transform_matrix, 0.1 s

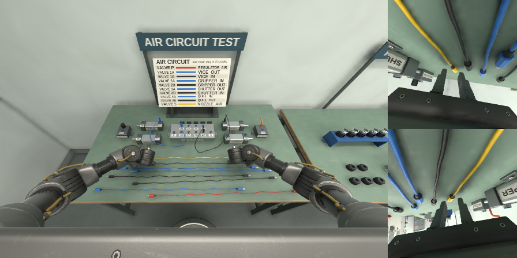R 519 -348 27, 34 -69 -64, 90 44 0, 27. L 511 370 30, 36 68 -64, -89 46 0, 28. Base. Head 0 52. Camera 126 0 778, 62 0 -78, 0 -100 0
right matrix: -0.283 0.896 0.342 0.519 0.573 0.444 -0.689 -0.348 -0.769 0.001 -0.639 0.027; gripper: 0.027
left matrix: -0.293 -0.887 0.356 0.511 -0.569 0.461 0.681 0.370 -0.769 -0.003 -0.640 0.030; gripper: 0.028
base: 0.000 0.000 0.000
head: 0.001 0.900

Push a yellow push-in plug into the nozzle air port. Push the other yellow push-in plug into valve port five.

right matrix: -0.284 0.895 0.343 0.521 0.574 0.445 -0.687 -0.352 -0.768 0.001 -0.640 0.015
left matrix: -0.295 -0.886 0.356 0.513 -0.570 0.463 0.679 0.373 -0.766 -0.003 -0.642 0.019
